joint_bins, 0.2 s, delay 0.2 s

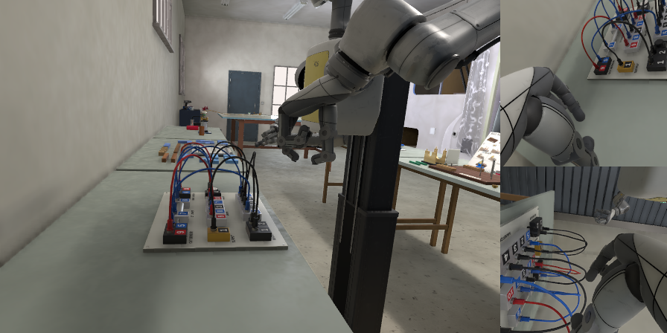R joints -51 24 16 134 -67 65 30, 244 -244 220, 85 32 -42, -24 94 25, 30, tips 14 19 122, 16 83 123, 7 47 80, -11 44 72. L joints 85 135 -118 111 -38 49 96, 309 543 302, 0 0 -100, -71 71 0, 12, tips 16 -31 122, 18 -71 124, 7 -47 80, -11 -44 72. Torso joints 861. Base. Camera 488 1076 400, -15 -97 -20, -99 15 5

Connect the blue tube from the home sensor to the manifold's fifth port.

127 129 131 125 131 130 126 75 128 128 128 128 128 128 128 128 128 128 128 128 128 128 128 128 128 128 128 30 128 128 128 128 128 128 128 128 128 128 128 128 128 128 128 128
